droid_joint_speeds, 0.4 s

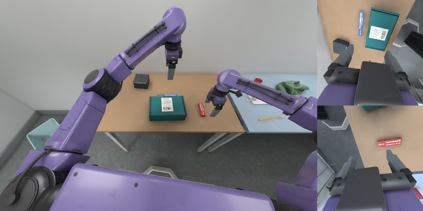R joints 101 51 73 97 -51 -101 -22, 516 -245 155, -7 -1 -100, 99 13 -7, 94. L joints 95 3 113 53 -49 -141 22, 599 18 331, 6 1 -100, -98 -17 -6, 94. Torso joints 769. Base. Camera 122 10 675, 58 8 -81, 14 -99 0

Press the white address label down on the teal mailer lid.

done
